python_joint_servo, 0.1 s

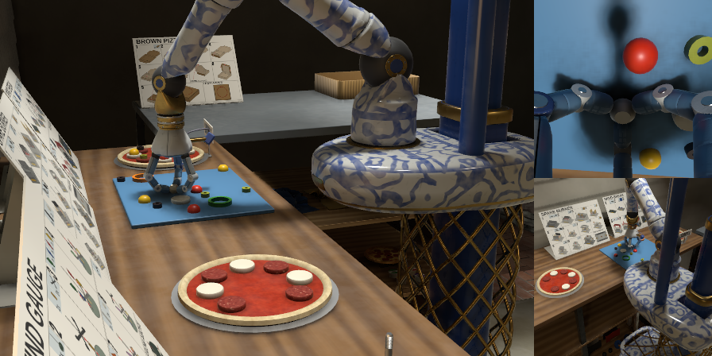R joints 4 47 -23 103 29 36 -112, 493 -174 14, 0 0 -100, 40 92 0, 21, tips 0 -19 132, 16 9 132, -16 9 132. Torso joints 522. Base. Camera 743 1281 459, -30 -91 -27, -95 31 -1
arm.servo_j([0.067, 0.819, -0.410, 1.801, 0.514, 0.626, -1.947])
arm.gripper.move(0.021)
arm.move_thumb(0.000, -0.019, 0.132)
arm.move_index(0.016, 0.009, 0.132)
arm.move_middle(-0.016, 0.009, 0.132)
torso.move(0.522)
base.move(0.000, 0.000, 0.000)

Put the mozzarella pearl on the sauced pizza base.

arm.servo_j([0.064, 0.811, -0.414, 1.802, 0.509, 0.633, -1.943])
arm.gripper.move(0.004)
arm.move_thumb(0.000, -0.015, 0.130)
arm.move_index(0.010, 0.006, 0.128)
arm.move_middle(-0.010, 0.006, 0.128)
